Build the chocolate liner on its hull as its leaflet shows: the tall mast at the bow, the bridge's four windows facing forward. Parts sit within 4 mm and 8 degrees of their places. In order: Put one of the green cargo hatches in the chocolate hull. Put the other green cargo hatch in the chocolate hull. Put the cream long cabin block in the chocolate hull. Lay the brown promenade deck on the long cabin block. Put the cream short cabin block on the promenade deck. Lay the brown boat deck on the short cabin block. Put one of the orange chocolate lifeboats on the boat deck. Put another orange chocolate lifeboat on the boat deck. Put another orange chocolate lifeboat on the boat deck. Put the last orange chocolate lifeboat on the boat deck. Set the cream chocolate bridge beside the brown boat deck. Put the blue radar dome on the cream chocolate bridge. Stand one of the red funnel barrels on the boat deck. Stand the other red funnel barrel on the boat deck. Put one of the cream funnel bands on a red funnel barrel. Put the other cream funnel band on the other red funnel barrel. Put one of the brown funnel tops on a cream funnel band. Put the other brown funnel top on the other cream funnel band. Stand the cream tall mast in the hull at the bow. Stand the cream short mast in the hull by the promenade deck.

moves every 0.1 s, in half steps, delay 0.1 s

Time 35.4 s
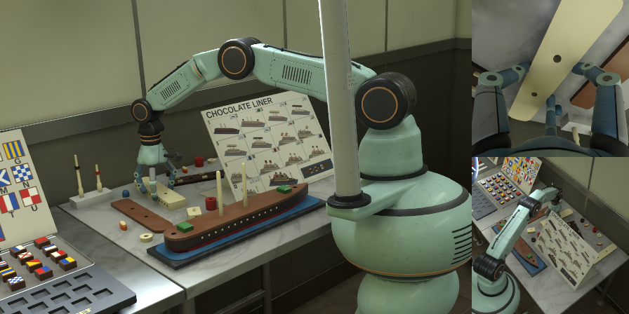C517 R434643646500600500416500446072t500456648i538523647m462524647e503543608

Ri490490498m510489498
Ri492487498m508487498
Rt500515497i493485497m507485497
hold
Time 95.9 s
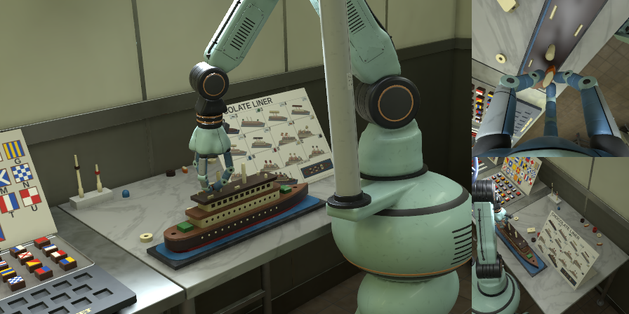C517 R480611560494600507563509423015t500481647i512508645m489508645e540483567

hold
R500500500t500513494i499494498m502493498
hold
hold
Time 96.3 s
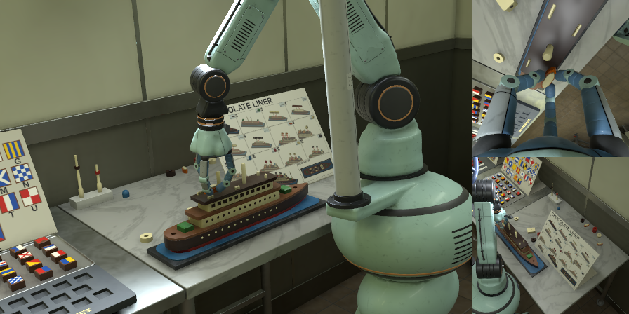C517 R480611559495600507564509424017t500482647i514508646m487508645e540483567

R498502500t500511495i497494498m504492497
R496502499499502498500
R497504497t500512494i497493498
R499506498
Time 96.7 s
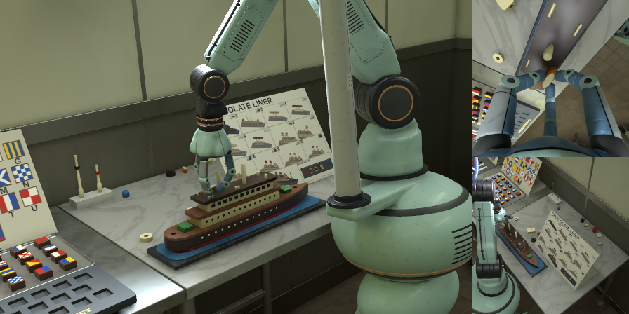C517 R480612559495600507564508423016t500482647i514508645m487508646e539483567

R498508500i497493497m504491497
R500508500
R500508500
R500506500
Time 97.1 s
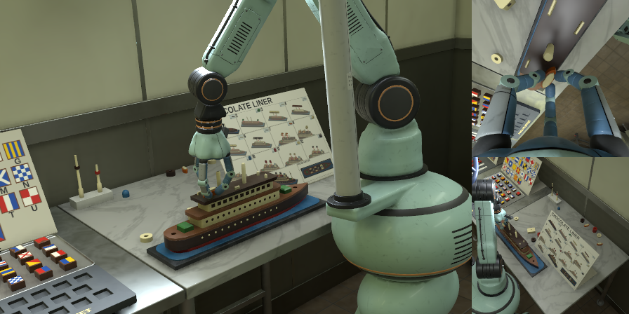C517 R480613559496600507563508423016t500482646i514508645m487507646e538484566

R500508500t500513494i497492497m504491496
R500508500m505490496
R500508500t500514493
hold
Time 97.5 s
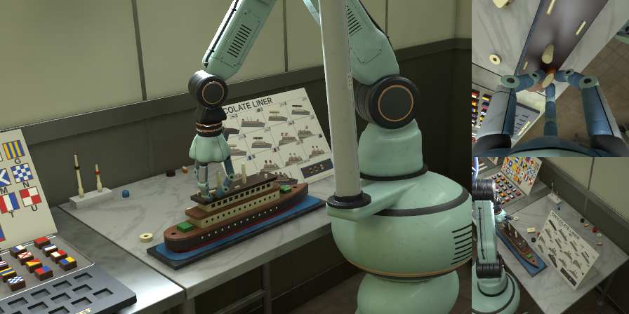C517 R480615559496600506563508423016t500482646i514508645m487507646e537485566

R500504500
hold
hold
hold
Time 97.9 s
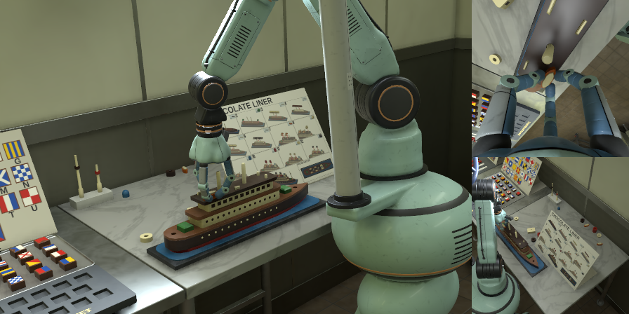C517 R480615559496600506563508423016t500482646i514507645m488507645e536485566

Rt500508496i498495498m502495498
Rt500501500i500499500m500499500
Rt500498500i502501500m498501500
Rt500497500i504502500m496502500
Rt500495499i506504500m493504500
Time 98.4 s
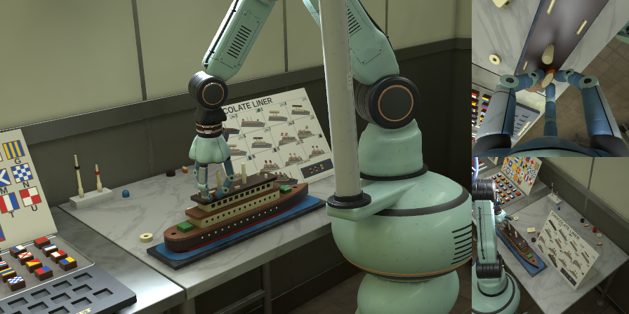C517 R480615559496600506563508423018t500479647i514508645m487507645e536485566

Rt500495499i507505501m491505501
Rt500495500i508505502m490506502
Rt500499500i505503502m491505503
R500500500i501501501m497502502
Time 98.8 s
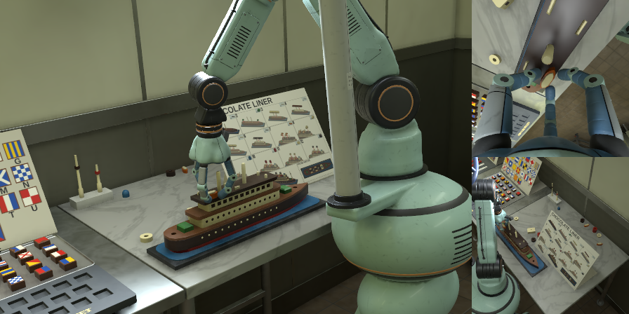C517 R480616559496600506563508423034t500474646i522512646m479512646e536485566

R500498500i499499500m501500500
R500492500t500501501m503499500
R500478500
R501456504t500501500m501499500
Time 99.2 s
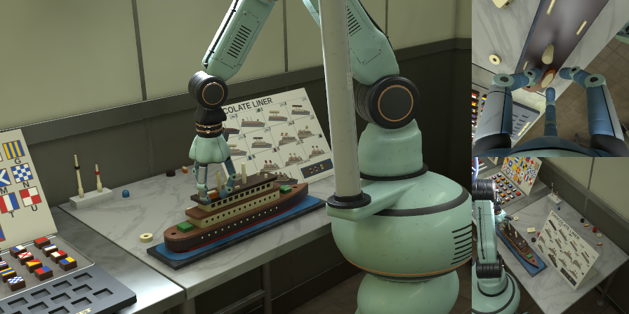C517 R480615559496600507563508423035t500475646i522512646m478513647e537485566

R502426511500504500500
R504408528498508500500
R503402550498510500500
R501406574500512500500
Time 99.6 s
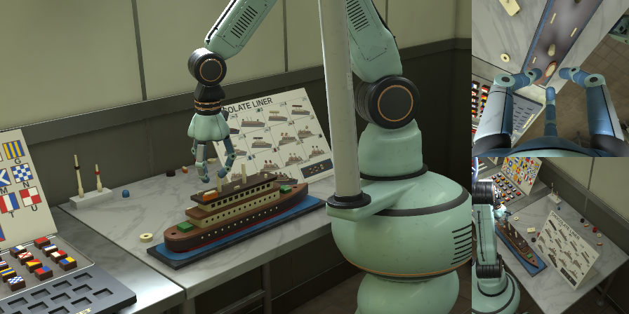C517 R480597564495600506560507421033t500476646i522512646m479512647e551478570

R499422592500514498500
R496434604499516498500
R492448611498516500500
R491456617500518500500
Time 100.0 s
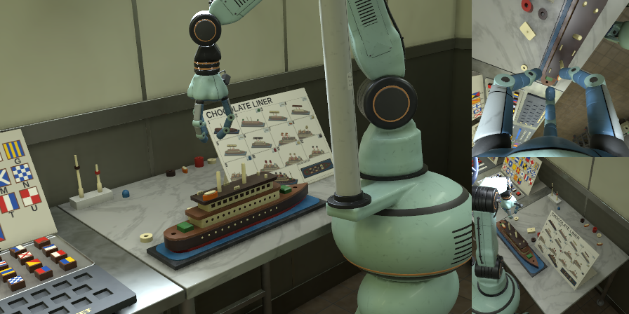C517 R480582581496600505552506415033t500476646i522512646m479512647e558476573

R493466617500518500500
R494474622500518500500
R497482625500520500500
R502488624500520500500
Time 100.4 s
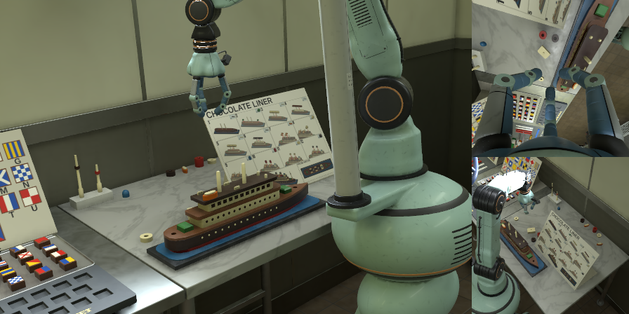C517 R479574607496600504540505409033t500476646i522512646m479512647e557477579

R507494625500520498500
R512500624500520498500
R520506624500520500500
R527512621500522500500
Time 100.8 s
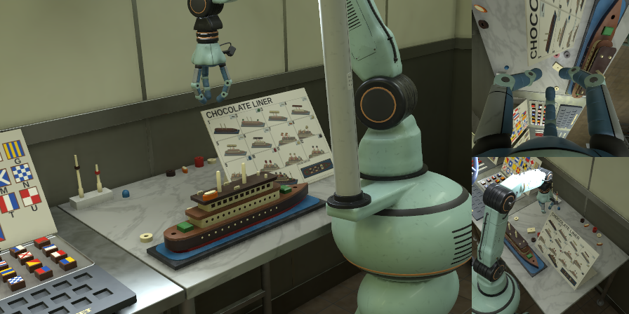C517 R480572634498600503526503404033t500476646i522512646m479512647e552481588

R532518618500522500500
R538524618500520498500
R541530614500520498500
R543536613500520500500
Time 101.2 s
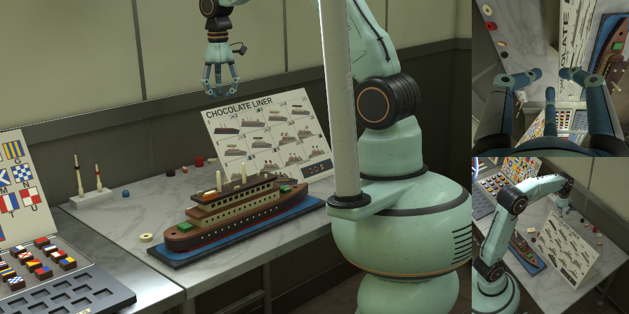C517 R487575660498600501511501401033t500476646i522512646m479512647e548487600

R546544611500518500500
R543552605500518498500
R542564600500518498500
R536574593502516500500
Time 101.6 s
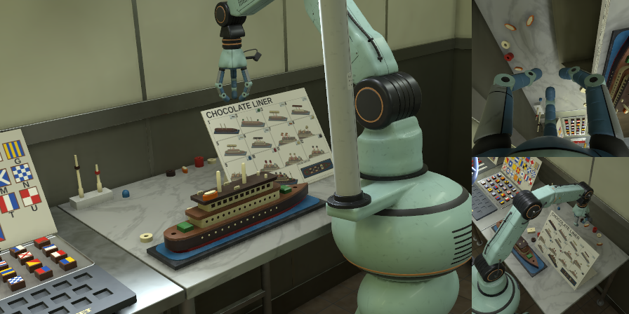C517 R497584685499600500496500400033t500476646i522512646m479512647e546497616

R529588585502514500500
R522600571500512498500
R516614553500512498500
R507620532502510500500
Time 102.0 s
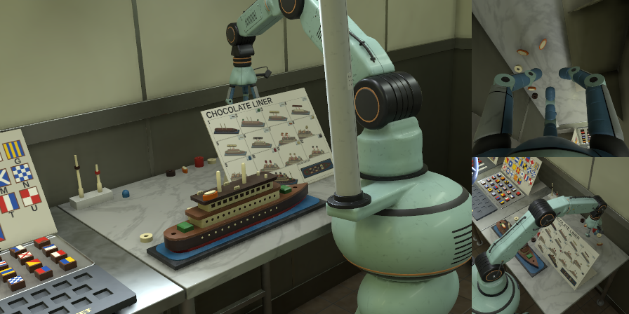C517 R504602703500600499486499401033t500476646i522512646m479512647e545512631

R503620515502506500500
R499610504
R498590500502502500500
R499566498
